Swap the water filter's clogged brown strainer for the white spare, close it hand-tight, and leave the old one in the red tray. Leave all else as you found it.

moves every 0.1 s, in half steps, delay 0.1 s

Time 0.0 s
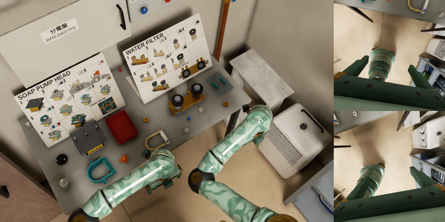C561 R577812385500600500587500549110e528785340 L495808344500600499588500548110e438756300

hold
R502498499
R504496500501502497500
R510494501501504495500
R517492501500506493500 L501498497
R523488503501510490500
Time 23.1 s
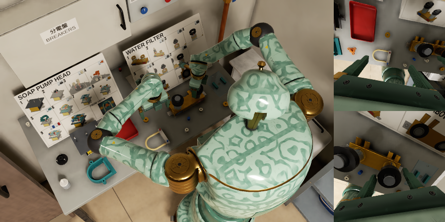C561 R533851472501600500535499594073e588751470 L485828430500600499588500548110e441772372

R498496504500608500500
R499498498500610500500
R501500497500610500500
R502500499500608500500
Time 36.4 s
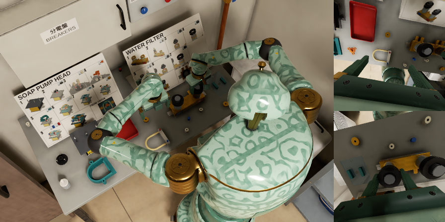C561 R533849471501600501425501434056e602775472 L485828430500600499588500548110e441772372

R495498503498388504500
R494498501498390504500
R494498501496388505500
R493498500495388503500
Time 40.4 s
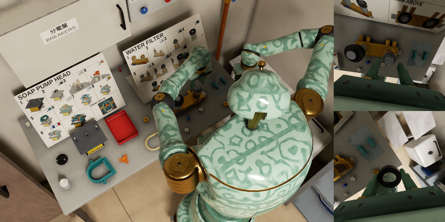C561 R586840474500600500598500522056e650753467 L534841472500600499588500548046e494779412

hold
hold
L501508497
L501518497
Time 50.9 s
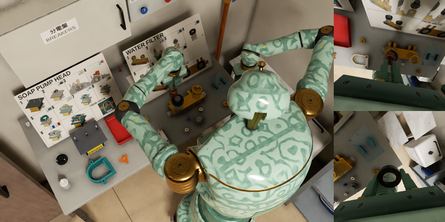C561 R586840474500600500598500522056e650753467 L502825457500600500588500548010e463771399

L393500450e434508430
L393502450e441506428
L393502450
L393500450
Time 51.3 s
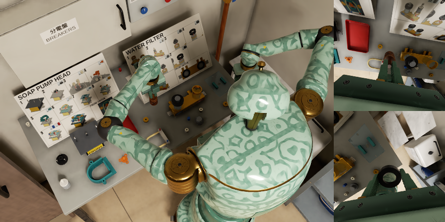C561 R585840474500600500598500522056e650754467 L480825447500600499588500548010e448772384

L396500451
L398506451
L399518453
L407540458
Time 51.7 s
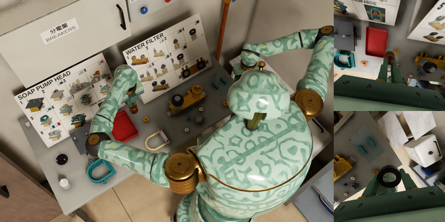C561 R585840474500600500598500522056e650753467 L457826437501600499588500548010e439772369

L423562465
L448574475501500502500
L471574487
L490560495
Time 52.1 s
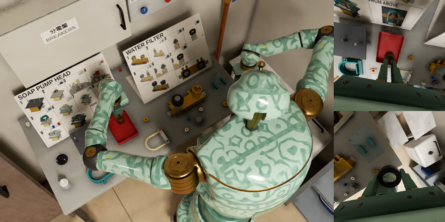C561 R585840474500600500598500522056e650753467 L443840430501600499588500548010e437777359

L499540498
L502520499
hold
hold
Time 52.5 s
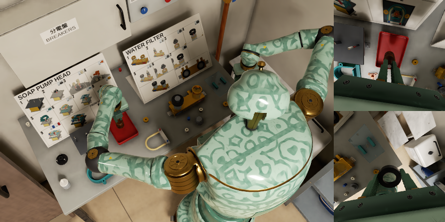C561 R585840474500600500598500522056e650753467 L442847430500600499588500548010e438782359

hold
L500500500
L500502500
L500510500
L500520500
L500530500
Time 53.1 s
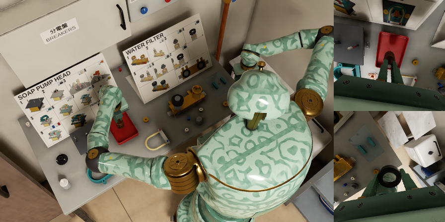C561 R585840474500600500598500522056e650753467 L442848430500600499588500548010e439782359

L502534499
L502530499
L500518500
L500508500
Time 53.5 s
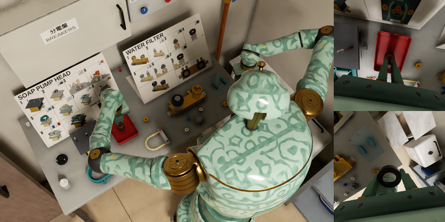C561 R585840474500600500598500522056e650753467 L443855430500600499588500548010e440786359

hold
hold
hold
L499498498500500500526
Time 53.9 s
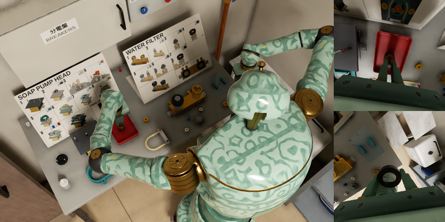C561 R585840474500600500598500522056e650753467 L442856430500600499588500548010e440786359

hold
hold
L502500499
L502492499500500500510
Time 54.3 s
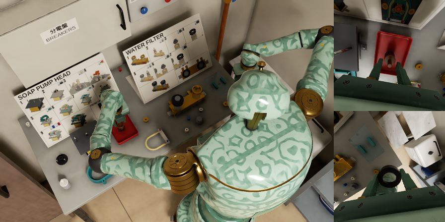C561 R585840474500600500598500522056e650753467 L442856430500600499588500548036e440786359

L502480499
L495462496
L489448486
L473446467
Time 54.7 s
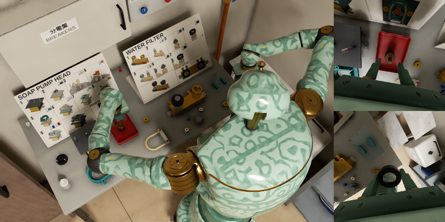C561 R585840474500600500598500522056e650753467 L442851430500600499588500548046e439784359

L454454443
L440468427
L433484419
L433494419
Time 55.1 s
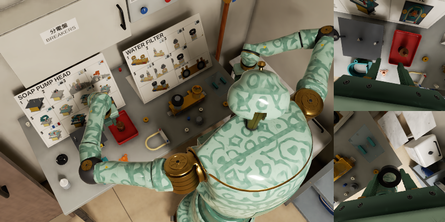C561 R585840474500600500598500522056e650753467 L431842417500600500588500548046e435778347

L431498416
L431498416
L432498417
L432500417
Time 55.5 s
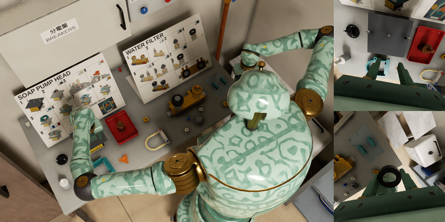C561 R585840474500600500598500522056e650753467 L417842400500600500588500548046e434774332

L430500418
L429498417
L431498416
L432502417
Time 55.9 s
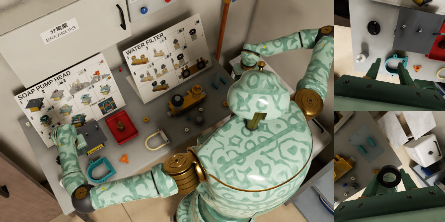C561 R585840474500600500598500522056e650753467 L402842383501600500588499548046e434770322

L433508419
L439514425
L450524439499500503500
L465528458
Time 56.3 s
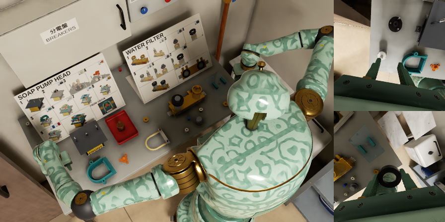C561 R585840474500600500598500522056e650753467 L388844367501600500588499548046e435768316

L482528478
L492522491
L498512497
hold
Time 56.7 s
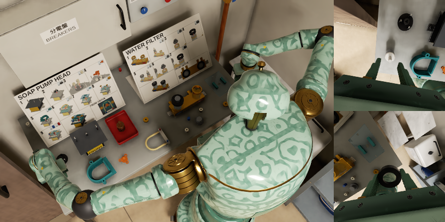C561 R585840474500600500598500522056e650753467 L384850362500600499588500548046e436770317

hold
hold
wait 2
L503506501500500500490
L504516502
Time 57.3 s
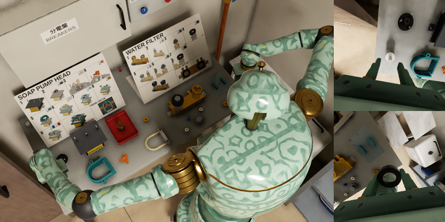C561 R585840474500600500598500522056e650753467 L384850362500600499588500548046e436770317

L503524501
L502528499
L502524499
L503518501
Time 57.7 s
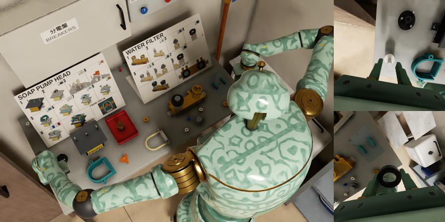C561 R585840474500600500598500522056e650753467 L385855362500600499588500548036e436772318

L502510499
hold
hold
hold
L500498500500500500464
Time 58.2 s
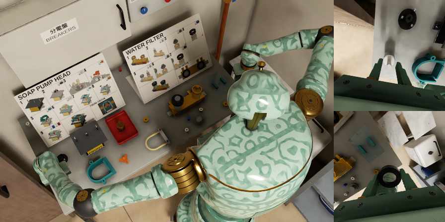C561 R585840474500600500598500522056e650753467 L385857362500600499588500548036e436773319

hold
hold
hold
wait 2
L500486500
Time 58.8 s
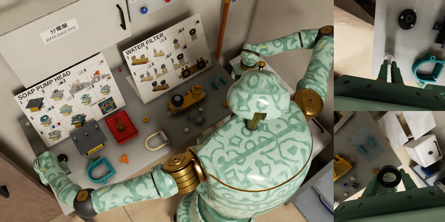C561 R585840474500600500598500522056e650753467 L385857362500600499588500548010e436773319

L502468499
L503446501
L507430503
L515414510
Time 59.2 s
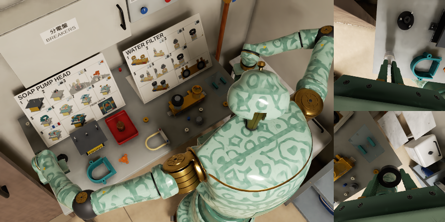C561 R585840474500600500598500522056e650753467 L385851362500600499588501548010e436770317

L526406517
L544410530
L559422544
L575448555
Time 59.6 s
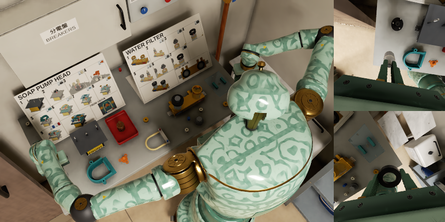C561 R585840474500600500598500522056e650753467 L391832366499600499588501548010e437763311

L584472562
L589490566
L590498568501500497500
L592500568
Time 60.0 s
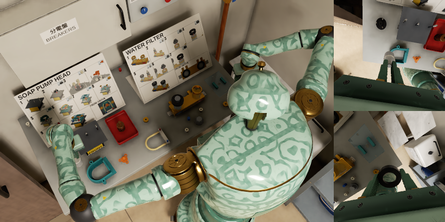C561 R585840474500600500598500522056e650753467 L407825378499600499588501548010e436763312

L591500567
L589500566e489516548
L589500566
L589500566
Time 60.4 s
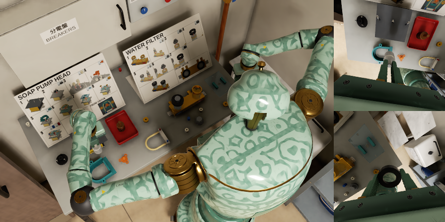C561 R585839474500600500598500522056e650753467 L426825393500600499588501548010e434767321

L590500565
L587500564
L587500564
L589498566
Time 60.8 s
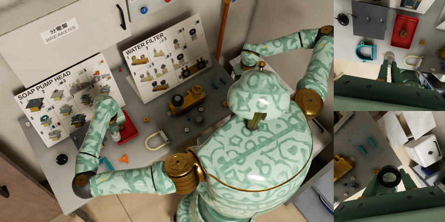C561 R585840474501600500598500522056e650753467 L445825407500600499588501548010e433771335

L590498565
L590500565
L589500566
L589498566
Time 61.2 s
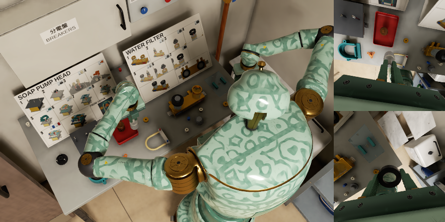C561 R585840474501600500598500522056e650753467 L464825420499600499588501548010e435774355

L589498566
L589498566502500499500
L587500564e550506587
L590498565e558508584
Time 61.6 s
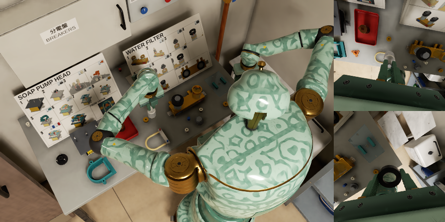C561 R585840474501600500598500522056e650753467 L483825435500600499588501548010e443774375

L590500565e566506582
L589498566
L587498564
L587498564
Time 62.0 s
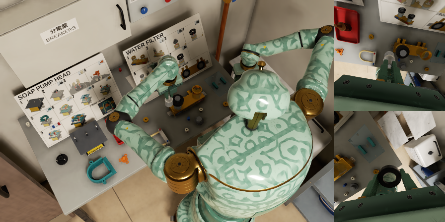C561 R585840474500600500598500522056e650753467 L502825449499600498588501548010e457775393

L587500564
L587504567e596506554
L585510563
L574520553
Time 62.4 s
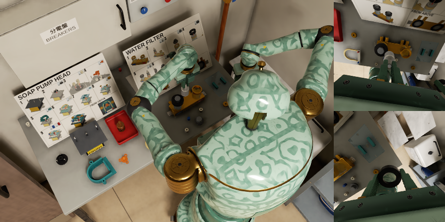C561 R585840474501600500598500522056e650753467 L521825462500600498588501548010e476774406

L555528541
L532532525
L511532510
L498520501
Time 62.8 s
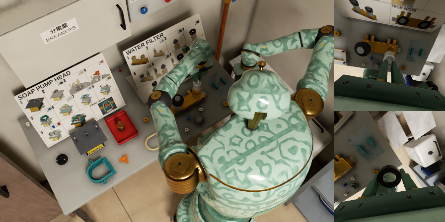C561 R586840474500600500598500522056e650753467 L534830471500600499588501548010e492776412

hold
hold
hold
hold
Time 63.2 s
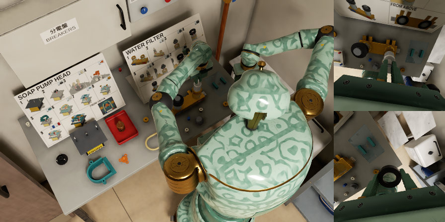C561 R586840474500600500598500522056e650753467 L534833471500600499588500548010e493778412

L500504500
L500508500
L500510500
L500514500
L500522500
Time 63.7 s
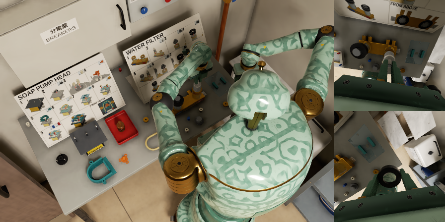C561 R586840474500600500598500522056e650753467 L534835472500600499588500548010e493778411

L500530500
L501538497
L499542498
L500542500
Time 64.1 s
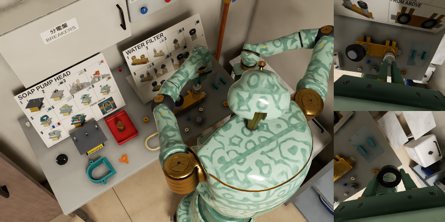C561 R586840474500600500598500522056e650753467 L534841472500600499588500548010e495782411

L500538500
L500530500
L499520498
hold
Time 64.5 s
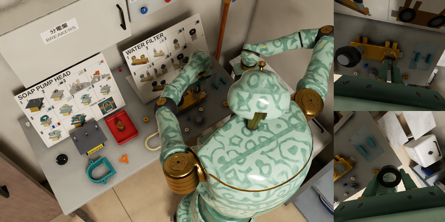C561 R586840474500600500598500522056e650753467 L534849472500600499588500548010e497786410

hold
hold
L500500500500500500500
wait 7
L500500500500500500525
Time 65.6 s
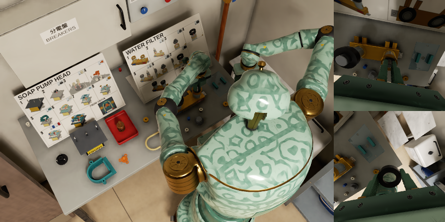C561 R585840474500600500598500522056e650753467 L534850472500600500588500548010e497786410

hold
hold
hold
L501496497500500500511
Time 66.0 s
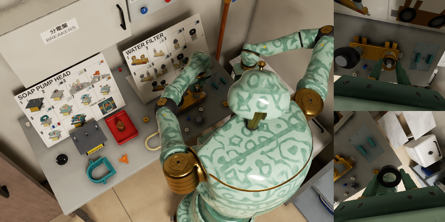C561 R585840474500600500598500522056e650753467 L534850472500600499588500548035e497786410

L501486497
L500474496
L501458486
L502450468
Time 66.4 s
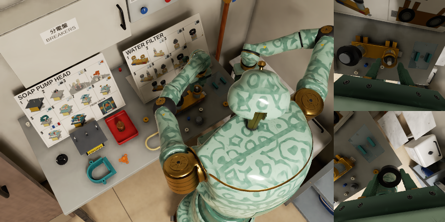C561 R586840474500600500598500522056e650753467 L534846471500600499588500548046e496785410

L506458436
L508476409
L506498394
L506522398
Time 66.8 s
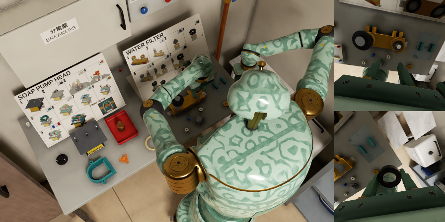C561 R585840474500600500598500522056e650753467 L535839457500600501588500548046e484783407

L505552415
L506574433
L503580458
L501572478
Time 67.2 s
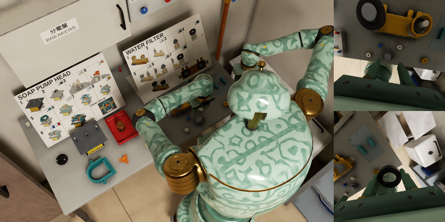C561 R586840474500600500598500522056e650753467 L536851441500600500588500548046e476790400

L502554492
L502534496
L501516497
L499506498
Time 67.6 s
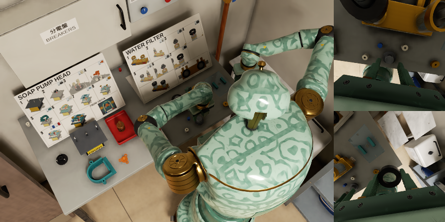C561 R586840474500600500598500522056e650753467 L536861439500600499588500548046e477797397

hold
hold
hold
L500508500
L500518500
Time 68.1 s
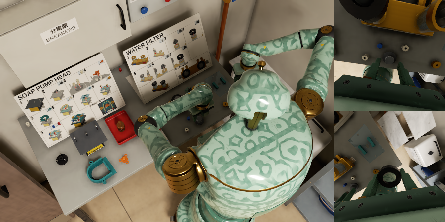C561 R586840474500600500598500522056e650753467 L536861439500600499588500548046e477798397

L500526500
L500530500
L500528500
L500518500
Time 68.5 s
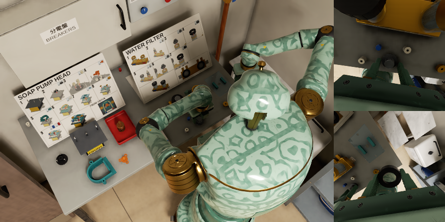C561 R585840474500600500598500522056e650753467 L536867439500600499588500548046e479800395

L499510498
hold
hold
hold
L500498500500500500460
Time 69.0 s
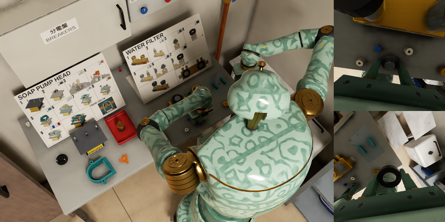C561 R585840474500600500598500522056e650753467 L536869439500600499588500548046e479802395

L500498500500500500460
L502498499500500500468
hold
hold
L500500500
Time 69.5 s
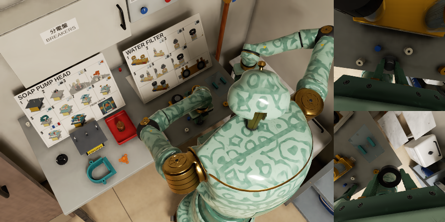C561 R586840474500600500598500522056e650753467 L536869439500600499588500548026e479802395

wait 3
L500486500
L500472500
L500454500
L501438502
